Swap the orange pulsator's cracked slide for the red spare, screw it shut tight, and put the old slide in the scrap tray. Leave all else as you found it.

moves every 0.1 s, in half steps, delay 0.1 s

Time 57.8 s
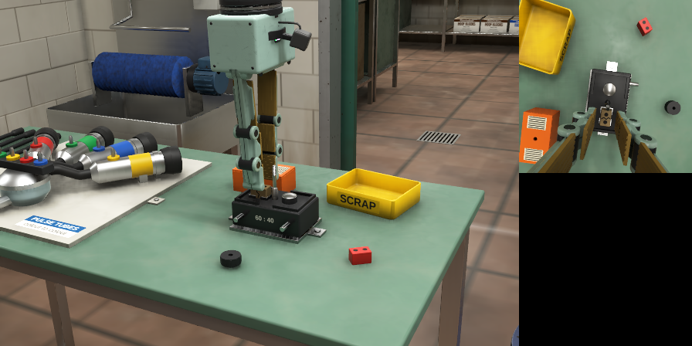C521 R494582475501600500451501413034e581428511

R498516501
hold
hold
hold
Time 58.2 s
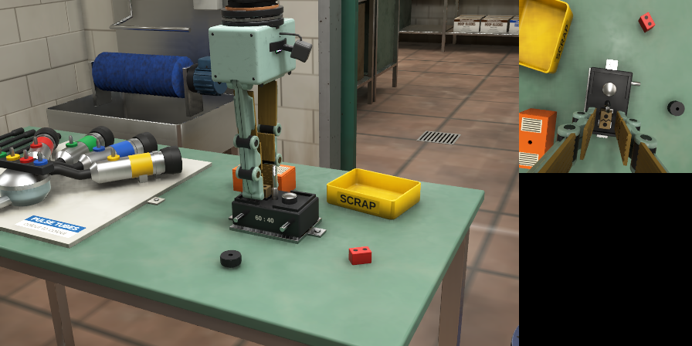C521 R493585475500600500451500413035e580430511

R502500499500500500466
hold
R500500500
hold
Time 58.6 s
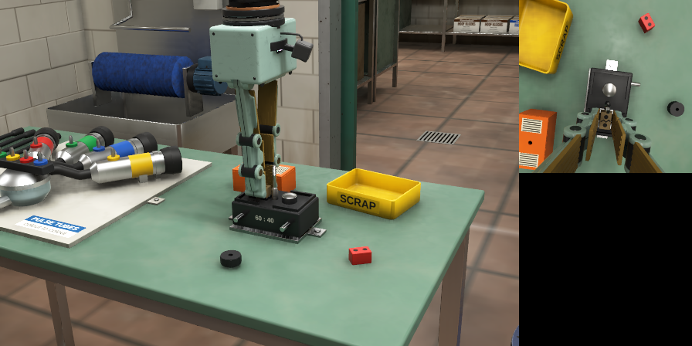C521 R493585475500600500451500413018e581430511

hold
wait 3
R500492500
R500480500
R500458500
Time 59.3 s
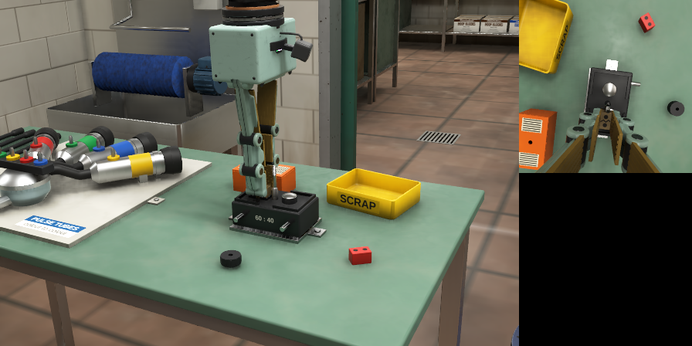C521 R493585475500600500451500413017e581429511

R500440500
R502424499
R504422498
R518440492501496497500
